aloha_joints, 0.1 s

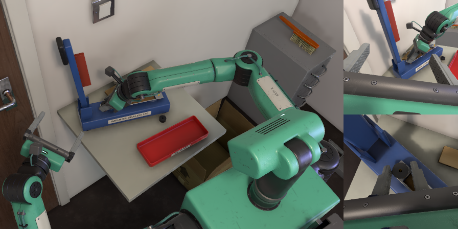R joints 87 13 -95 87 -116 56 42, 684 102 91, 45 37 -81, 64 -76 1, 36. L joints 13 36 23 127 92 -67 139, 527 314 293, 67 -74 -7, -72 -62 -31, 110. Torso joints 564. Base. Camera -94 466 1216, 45 -40 -80, -53 -84 12
[0.229, 0.620, 0.398, 2.208, 1.598, -1.168, 2.422, 1.00, 1.513, 0.235, -1.651, 1.513, -2.031, 0.972, 0.726, 0.32, 0.564, 0.000, 0.000, 0.000]

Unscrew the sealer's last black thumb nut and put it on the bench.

[0.226, 0.619, 0.400, 2.208, 1.599, -1.168, 2.419, 1.00, 1.508, 0.142, -1.649, 1.497, -2.215, 1.217, 1.208, 0.32, 0.565, 0.000, 0.000, 0.000]
